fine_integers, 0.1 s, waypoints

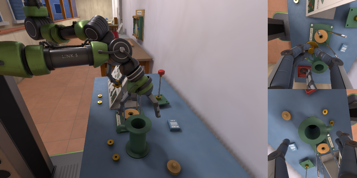R 483 -175 925, 1 0 -100, -93 36 0, 126, tips 0 -73 145, 12 72 147, -12 72 146. L 423 8 979, 0 1 -100, 100 -2 0, 7, tips 0 12 146, 12 -13 146, -12 -11 146. Base. Camera 378 -580 1259, 18 86 -49, 98 -20 1
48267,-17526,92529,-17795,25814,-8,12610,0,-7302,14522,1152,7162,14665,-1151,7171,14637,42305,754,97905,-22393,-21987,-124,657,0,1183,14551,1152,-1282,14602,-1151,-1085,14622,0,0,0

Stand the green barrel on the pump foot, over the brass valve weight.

48276,-17576,92493,-17794,25823,-66,12610,0,-7296,14528,1152,7154,14672,-1152,7197,14643,47828,324,100237,-22408,-21993,9,0,0,-72,14009,1151,-164,14171,-1152,-193,14289,-14,28,-2
